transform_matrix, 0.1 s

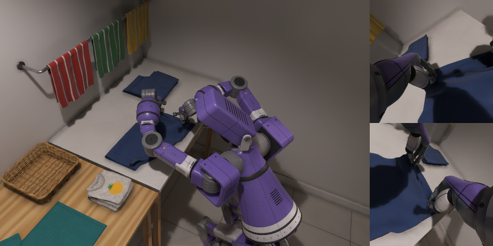R 526 -34 898, -1 0 -100, 86 -51 -1, 0, tips 15 46 121, 17 60 126, 4 52 123, -13 53 121. L 689 23 897, 0 1 -100, -63 77 1, 0, tips 19 -50 120, 26 -58 126, 4 -54 124, -12 -51 121. Base. Camera -331 805 2032, 51 -51 -69, -67 -74 5
right matrix: 0.511 0.859 -0.012 0.526 0.859 -0.511 -0.004 -0.034 -0.009 -0.008 -1.000 0.898; gripper: 0.000; thumb: 0.015 0.046 0.121; index: 0.017 0.060 0.126; middle: 0.004 0.052 0.123; ring: -0.013 0.053 0.121
left matrix: -0.775 -0.632 -0.002 0.689 -0.632 0.775 0.005 0.023 -0.001 0.006 -1.000 0.897; gripper: 0.000; thumb: 0.019 -0.050 0.120; index: 0.026 -0.058 0.126; middle: 0.004 -0.054 0.124; ring: -0.012 -0.051 0.121
base: 0.000 0.000 0.000

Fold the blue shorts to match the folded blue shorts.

right gripper: 0.001; thumb: 0.019 0.072 0.107; index: 0.020 0.036 0.116; middle: 0.005 0.048 0.120
left matrix: -0.775 -0.632 -0.002 0.689 -0.632 0.775 0.005 0.023 -0.002 0.006 -1.000 0.896; thumb: 0.020 -0.073 0.107; index: 0.019 -0.037 0.116; middle: 0.004 -0.047 0.120; ring: -0.012 -0.052 0.121
